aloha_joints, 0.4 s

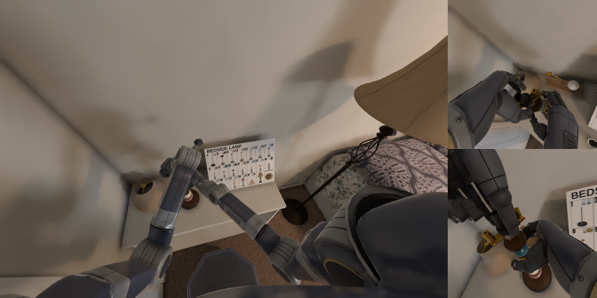R joints -24 6 -8 74 18 -18 48, 489 104 223, 14 81 -58, 99 -17 0, 58, tips 15 10 125, 24 83 125, 7 83 126, -10 41 66, -22 39 60. L joints -22 24 -9 89 -34 -103 71, 492 109 308, 0 0 -100, -63 -78 0, 45, tips 15 -17 124, 23 -76 125, 6 -77 125, -10 -40 66, -21 -39 60. Torso joints 786. Base. Camera 108 -17 902, 62 -15 -77, -23 -97 0
[-0.387, 0.419, -0.155, 1.545, -0.594, -1.804, 1.238, 0.47, 0.015, -0.017, 0.124, 0.023, -0.076, 0.125, 0.006, -0.077, 0.125, -0.010, -0.040, 0.066, -0.021, -0.039, 0.060, -0.421, 0.102, -0.132, 1.289, 0.319, -0.314, 0.830, 0.60, 0.015, 0.010, 0.125, 0.024, 0.083, 0.125, 0.007, 0.083, 0.126, -0.010, 0.041, 0.066, -0.022, 0.039, 0.060, 0.786, 0.000, 0.000, 0.000]

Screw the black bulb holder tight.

[-0.386, 0.419, -0.155, 1.547, -0.594, -1.804, 1.237, 0.36, 0.015, -0.023, 0.124, 0.023, -0.072, 0.125, 0.006, -0.072, 0.125, -0.010, -0.041, 0.066, -0.021, -0.039, 0.059, -0.425, 0.104, -0.131, 1.287, 0.310, -0.314, 0.840, 0.36, 0.015, 0.022, 0.125, 0.024, 0.070, 0.125, 0.007, 0.070, 0.126, -0.010, 0.041, 0.066, -0.021, 0.039, 0.059, 0.786, 0.000, 0.000, 0.000]
